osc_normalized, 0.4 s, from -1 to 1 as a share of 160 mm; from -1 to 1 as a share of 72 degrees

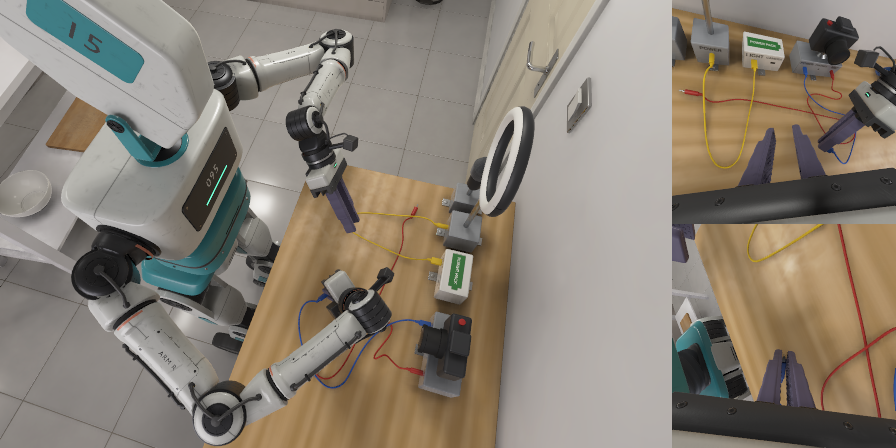R 406 -86 925, -41 30 -86, 69 -51 -51, 8. L 421 62 1027, 49 -36 -79, -1 -91 42, 28. Base. Camera 514 -341 1827, -14 43 -89, 96 27 -2

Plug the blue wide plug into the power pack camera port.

[0.296, 0.197, 0.008, 0.105, 0.097, -0.315, 1.00, 0.018, -0.019, -0.038, -0.014, -0.001, 0.000, 0.50, 0.000, 0.000, 0.000]
